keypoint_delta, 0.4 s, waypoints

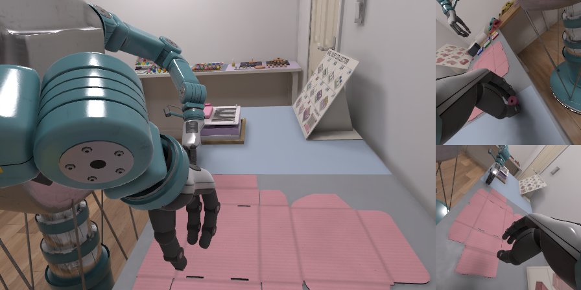R -49 252 287, 0 100 0, 45 0 89, 26, tips 15 26 124, 24 67 126, 6 67 125. L -100 403 798, 0 100 -1, -4 1 100, 20, tips 15 -26 125, 24 -62 126, 7 -60 126. Base. Camera 418, -2 39 92, 100 6 0

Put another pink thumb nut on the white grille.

R500500500498499497502499505t500500500i500500500m500500500 L500480500501501484499501517t501488497i499507498m499503498
